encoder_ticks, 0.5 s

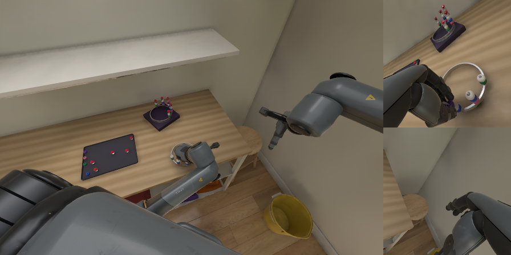R joints 70 70 -65 118 -125 81 -98, 520 -144 1074, 0 0 -100, 96 -28 0, 96, tips 17 -13 122, 29 106 123, 6 107 125, -18 107 121. L joints -7 8 -37 107 -32 -102 94, 414 166 851, -4 -4 -100, -43 -90 5, 9, tips 17 -31 124, 25 -58 124, 6 -56 125, -13 -41 61. Torso joints 752. Camera 121 28 1500, 58 23 -78, 36 -93 0
2840,2850,1306,3396,622,2972,937,96,17,-13,122,29,106,123,6,107,125,-18,107,121,1971,2135,1625,3263,1687,884,3120,9,17,-31,124,25,-58,124,6,-56,125,-13,-41,61,752

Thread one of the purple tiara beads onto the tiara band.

2840,2850,1306,3396,622,2972,937,96,17,-13,122,29,106,124,6,107,125,-18,107,121,1970,2135,1625,3258,1687,889,3122,0,17,-33,124,25,-57,124,6,-55,124,-13,-41,61,752
